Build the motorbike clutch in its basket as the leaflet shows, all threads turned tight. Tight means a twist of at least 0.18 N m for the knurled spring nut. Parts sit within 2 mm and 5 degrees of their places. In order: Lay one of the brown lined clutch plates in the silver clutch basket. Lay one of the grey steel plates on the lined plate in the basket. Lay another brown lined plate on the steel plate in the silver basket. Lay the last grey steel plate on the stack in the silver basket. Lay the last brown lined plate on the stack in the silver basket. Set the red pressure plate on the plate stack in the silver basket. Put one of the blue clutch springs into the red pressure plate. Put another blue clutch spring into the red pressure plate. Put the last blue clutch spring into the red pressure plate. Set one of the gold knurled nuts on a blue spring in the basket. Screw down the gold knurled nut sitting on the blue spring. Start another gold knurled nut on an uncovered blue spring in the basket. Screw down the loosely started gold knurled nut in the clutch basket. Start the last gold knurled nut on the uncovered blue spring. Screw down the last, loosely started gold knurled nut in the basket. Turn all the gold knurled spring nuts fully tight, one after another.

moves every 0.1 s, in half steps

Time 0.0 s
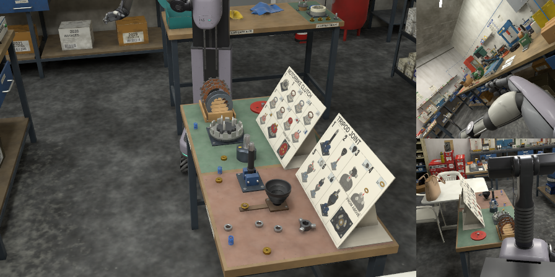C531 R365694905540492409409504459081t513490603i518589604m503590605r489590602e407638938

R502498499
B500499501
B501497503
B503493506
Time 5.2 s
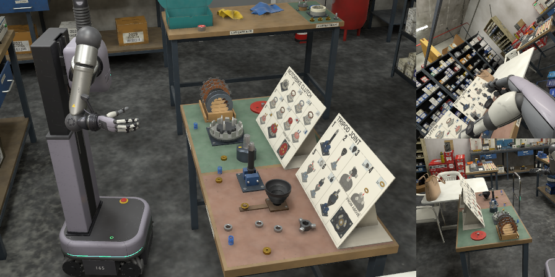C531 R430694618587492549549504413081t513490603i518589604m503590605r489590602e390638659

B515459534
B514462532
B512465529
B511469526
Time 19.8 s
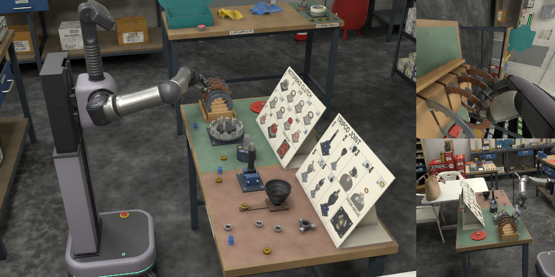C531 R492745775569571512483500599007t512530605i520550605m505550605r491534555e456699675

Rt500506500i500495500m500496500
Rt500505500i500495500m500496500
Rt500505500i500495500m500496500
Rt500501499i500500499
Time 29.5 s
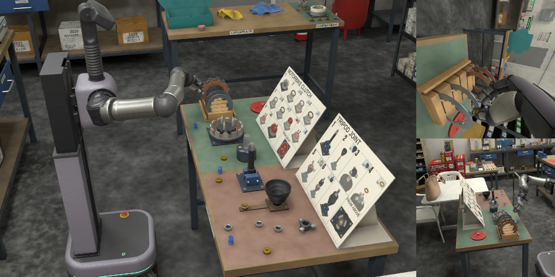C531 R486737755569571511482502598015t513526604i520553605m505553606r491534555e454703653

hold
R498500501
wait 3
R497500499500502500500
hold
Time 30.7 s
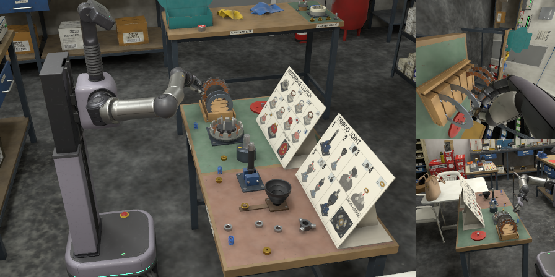C531 R486738755569571512483500599015t513526604i520553605m505553606r491534555e454703654

R547548510
R545546508
R536538507
R527530506
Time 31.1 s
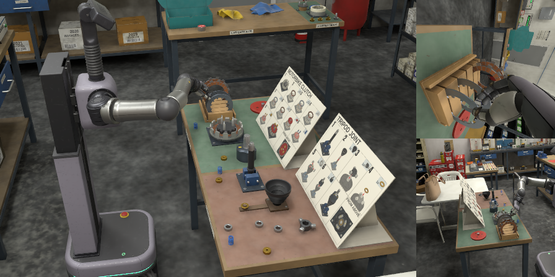C531 R493745756569571512483500598015t513526604i520553605m505553606r491534555e455707655

R516518505
hold
R503502501
hold
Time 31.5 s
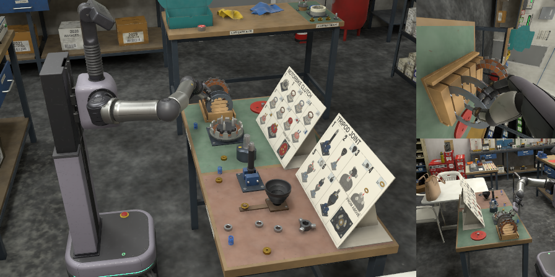C531 R496748757569571513482499598015t513526604i520553605m505553606r491534555e456708656

hold
Rt500504500i500495500m500494500
hold
Rt500504500i500495500
Rt500504500i500495500m500494499
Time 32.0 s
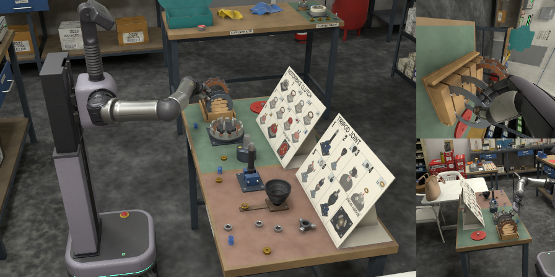C531 R496748756569571513482499598007t513529604i520549605m505548606r491534555e456708656

Rt500504500i500495500m500494499
Rt500504500i500495500m500495500
Rt500501500m500499500
Rt501506498i499497499m500498499r500500499
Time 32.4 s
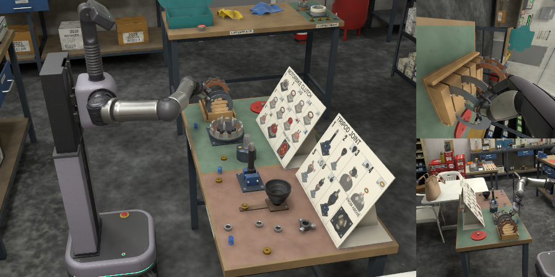C531 R496748756569571513482499598000t513531605i520544606m505543606r491534555e456708656

Rt501513495i498495497m499495496r500500498
Rt502517493i498493496m499493495
Rr500500498
Ri498492497m500492496r500500498
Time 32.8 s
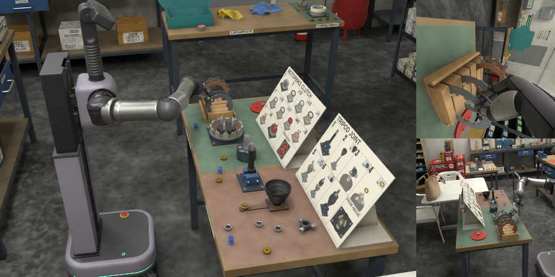C531 R496748756569571513483499598000t513533604i520543605m505543604r492534553e456708656

Ri498492497r500500498
Rr500500498
Rt501515494m498492496r500500498
hold
Rr500500498
hold
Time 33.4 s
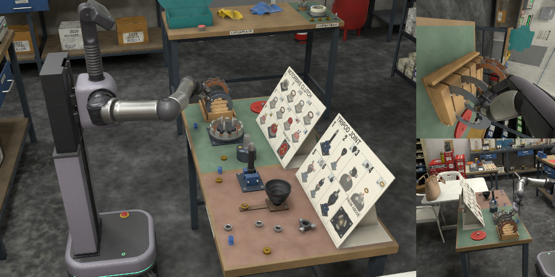C531 R496748756569571513482499598000t513533604i519543605m506543605r492534549e456708656

R499498503
Rr500501498
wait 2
R499478503e499496498
R499454503r500501499
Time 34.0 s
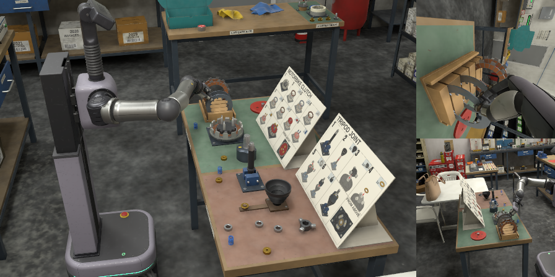C531 R496748757569571513483500598000t513533604i519543605m506543605r492535547e456708656

R498420501
R496394501
R497382499e488446502
R497382497497500499500e488452502
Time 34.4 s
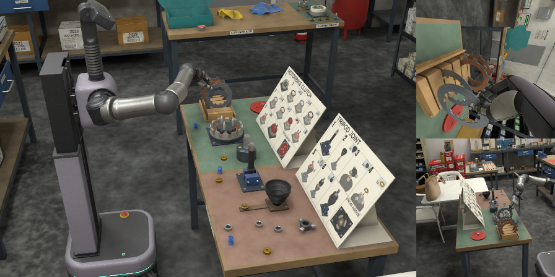C531 R496731756569571513483500598000t513533604i519543605m506543605r491536547e454701656

R496404489492494494500
R496430482482490489500
R496456476472484484500
R497474472464480480500
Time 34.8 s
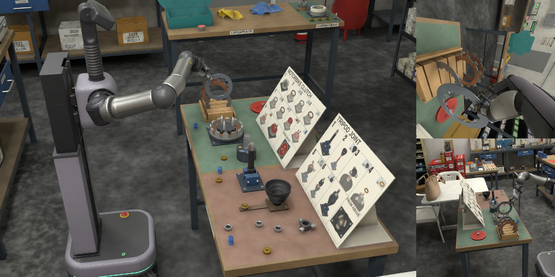C531 R496719753573568510477511597000t513533604i519543605m506543605r491536547e452695656

R496486468459478478500
R496496463456476476500i499493497m498491495r500501500
R496502461456476476500
R498506461456476476500e493490492
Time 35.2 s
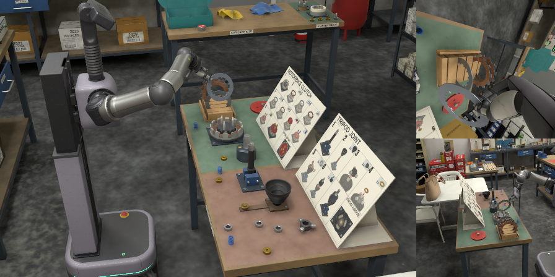C531 R496719747580560504468537587000t513533604i520543605m505543605r491537547e451691656

R498508461456476476500
R498508461456476474500
R498510461456476474500
R497512459456476476500
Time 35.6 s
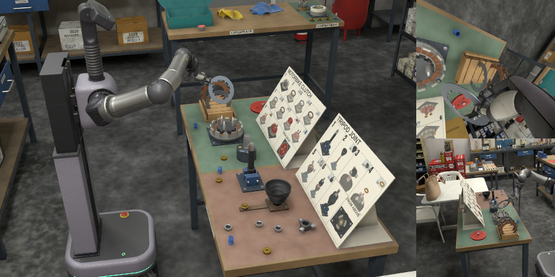C531 R496720740587549502464561570000t513533604i520543605m505543605r491537547e449689654

R497514459456476476500
R497514459456476476500e491494486
R499518458456476476500
R498522456456476476500
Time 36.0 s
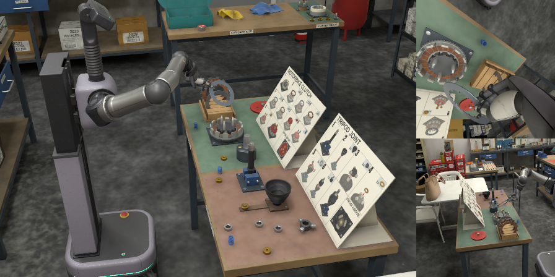C531 R496723733592538504465581548000t513533604i520543605m505543605r491537547e448687652

R500526456456476474500
R500532456456476474500
R504544454456476474500
R505558452456476476500t501516493i498494498m499492496e499514477
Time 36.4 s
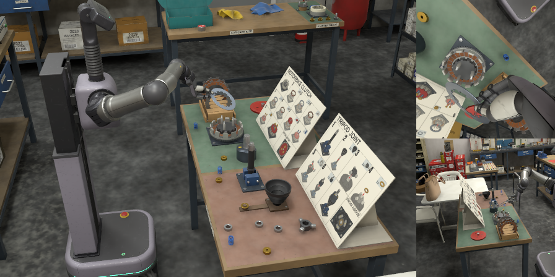C531 R497728726596526510472594521000t513533604i520543605m505543605r491537547e446687649

R508578449456476476500e503524476
R510588448459476478500e505530477
R507568464470482485500e503522484
R502538480
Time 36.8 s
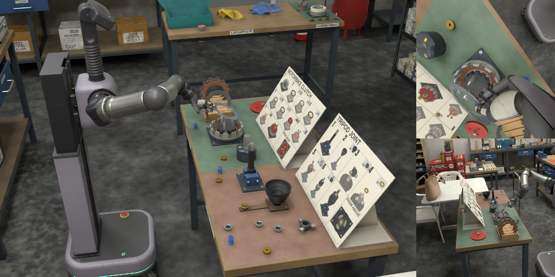C531 R499740719597518517482598498000t513532604i520543605m504542605r491537547e447691645

hold
hold
hold
hold
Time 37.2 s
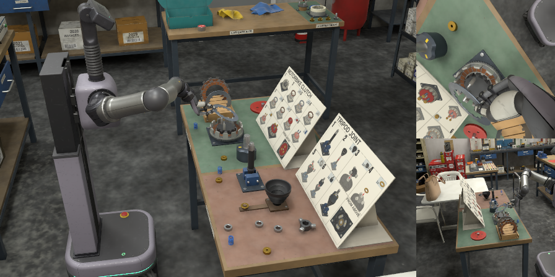C531 R499742718597518517482598497000t513532604i520543605m504542605r491537547e447691645

R506518500496498493500
R513536500492494490500
R513548500
R507546502496496495500
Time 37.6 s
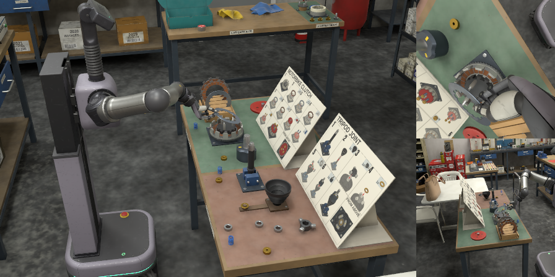C531 R501747718597515519486599493000t513532604i520543605m504542605r491537547e448693646

R503542501t501517493i498493497m501494497
R501540502e511522507
R499538503e511524507
R498536501e510524505
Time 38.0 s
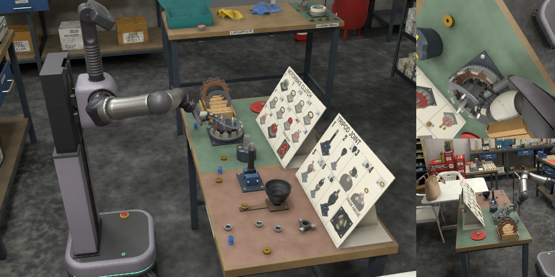C531 R501753718597514519487599493000t513532604i520543605m505542605r491537547e450696647

R498524501
R498512501
hold
hold
hold
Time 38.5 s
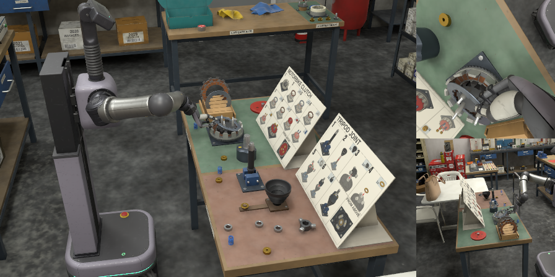C531 R501756718597514519487599493000t513532604i520543605m505542605r491537547e450698647

R489502499t500513495i499495498m500495497
R480504498t500504498i500498499m500498499
R474506498t500499500i500501500m500501500
R472506497t500498500i500502500m500502500
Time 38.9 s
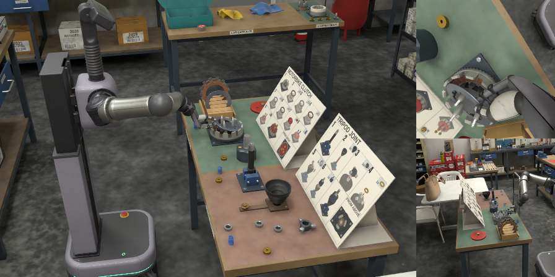C531 R499757718597514519487599493000t513531604i521544605m506543605r491537547e450698647

R470510497t500497500i500503500m500503500
R472512497t500496500i500504500m500504500
R473512496i500506500m500507500r500499504
R472512497t500498500m500508500
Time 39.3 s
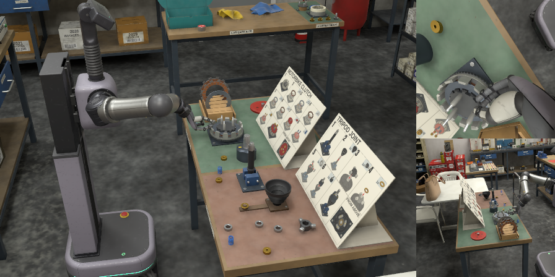C531 R495759717597514519487599493008t513527604i520548605m506548605r491536547e450699647

Ri500504500m500505500r500499504
Rm500501500r500499504
Rr500499504
Rr500499504
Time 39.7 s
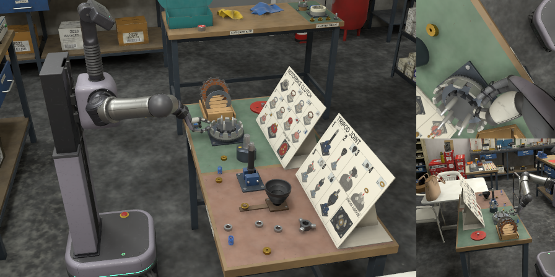C531 R492760716597514519487599493012t513527604i520552605m506552605r492535553e450699646

hold
hold
R495464516516510510500t500499500i500501500m500501500e496494493
R493430530532518519500e491484490
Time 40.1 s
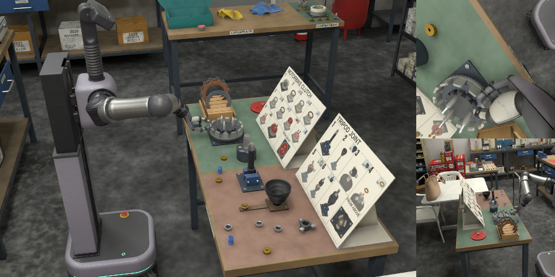C531 R492759717597515519486599495013t513527604i520552605m506552605r492534555e450699646

R491404543546526525500e487474494
R491398549551528527500e489472497
R488406559552528529500e495476510
R488418567552528531500e502484518
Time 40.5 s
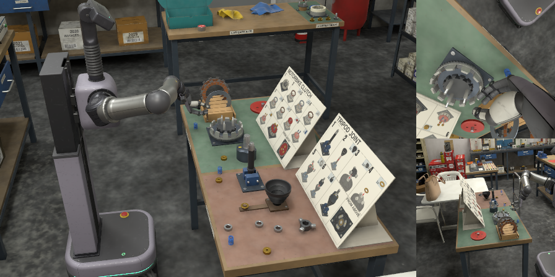C531 R491742725596527508471592528014t513526604i520553605m506552605r492534555e448695646

R486436578552530531500e511492532
R484450587554530531500e516498543
R481466597554530529500e519502553
R482478605554528529500e522510560
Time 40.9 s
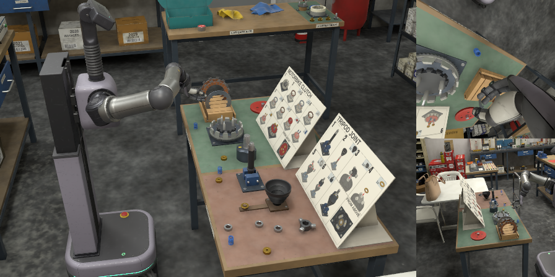C531 R488735739591542503465573559014t513526604i520553605m506552605r492534555e451694652

R479488610554528529500e522514567
R480492612552528529500e522522568
R479494614552528529500e521526569
R479496614554528529500e517528572
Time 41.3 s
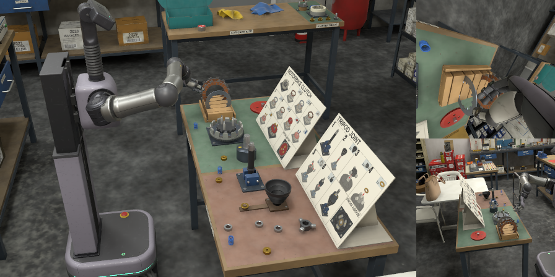C531 R485734757583556503466546582014t513526604i520553605m506552605r492534555e454696663

R479496614554530529500e514530569
R480496614554530531500e511532572
R480498612554530531500e508538571
R480498607551528527500e505538566
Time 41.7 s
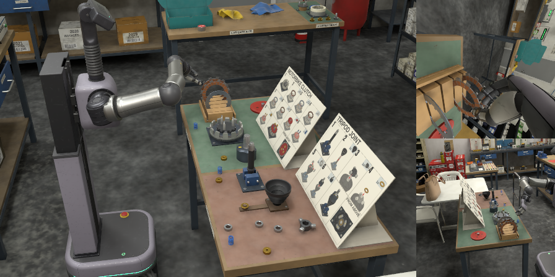C531 R482734776574567508477514596014t513526604i520553605m506552605r492534555e456701675

R483498577536520520500
hold
hold
R497498503504500501500
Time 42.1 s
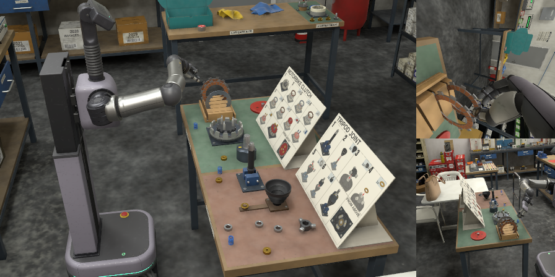C531 R480734783570571511483501599014t513526604i520553605m506552605r492534555e457705681

hold
hold
hold
R519518506497500499500
R537538511
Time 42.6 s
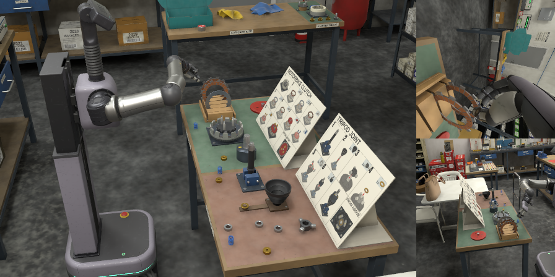C531 R480734783570571512483500598014t513526604i520553605m506552605r492534555e457705681

R548550512496500499500
R547548510
R538538507e502526512
R529530505
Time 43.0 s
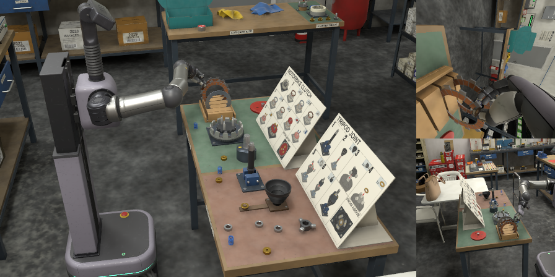C531 R488742785570571511483502598014t513526604i520553605m506552605r492534555e457709684

R518518505
hold
hold
hold
R498500501
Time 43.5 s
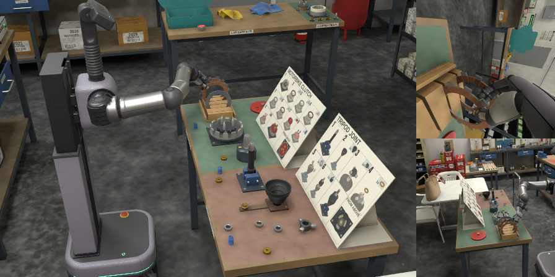C531 R491745785570571511483502598014t513526604i520553605m506552605r492534555e457711685

Rm500501501
Rt500504500i500495500m500496500
hold
Rt500504500i500495500m500495500
Rt500504500i499494500m500495500
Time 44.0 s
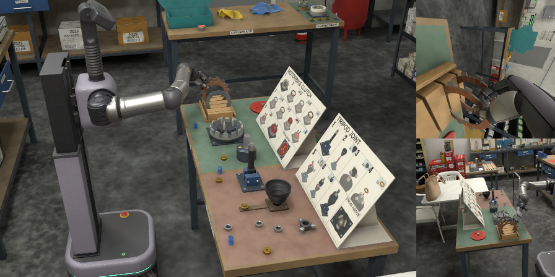C531 R491745785570571511483502598006t513530604i520548605m506548605r492534555e457711685

Rt500504500i500495500m500495500
Ri500495500m500495500
Rt500500499i500498500m500499500
Rt500506498i499496498m499498498
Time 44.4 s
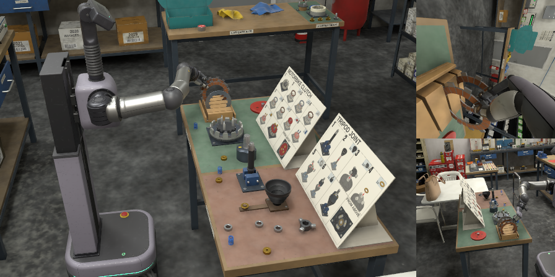C531 R491745785570571511483502598001t513531605i521544606m506544606r492534555e457711685

Rt501511496i498494497m499496497r500500497
Rt502515495i498495497m499494497
Ri498496498m500496498
Rt502516494i499495497m500495498r500500498
Rr500500498
Rr500500498
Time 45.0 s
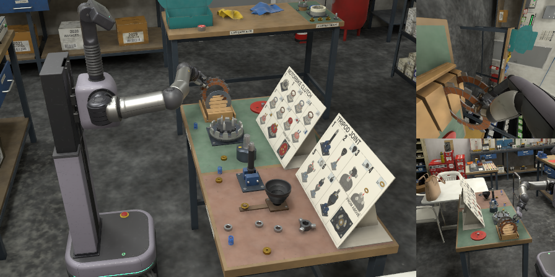C531 R491745786570571511483502598000t513531604i520542605m506543604r492534551e457711685

hold
Rt502515495m499496498r500500498
R497496499
R498478501
R498454501r500501498
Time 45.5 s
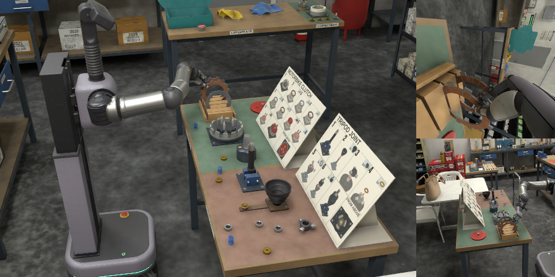C531 R491744785570571511483502598000t513531605i520542605m505543605r492534549e457710685

R498420501e495464504
R498392501e491452505
R497372499e488444508
R499364496e484438509
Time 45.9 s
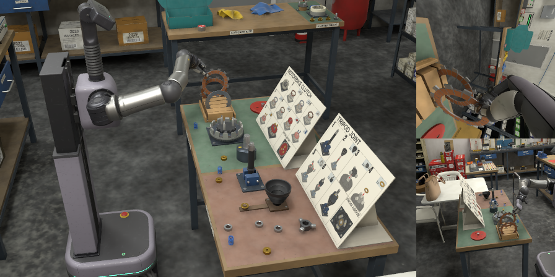C531 R491727785570571511483502598000t512531605i520541605m505544605r492535547e456703685

R498378488495498497500e485444505
R498400475490494495500
R501434458480486490500
R504462442469480483500
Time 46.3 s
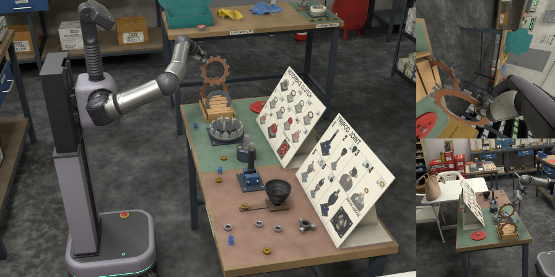C531 R491712781572569509479510597000t512531605i520541605m505544605r492535547e454695685

R504486429462476479500
R505502420457474478500e502490453
R504510417455472479500e502496449
R506514414455472479500e502496447
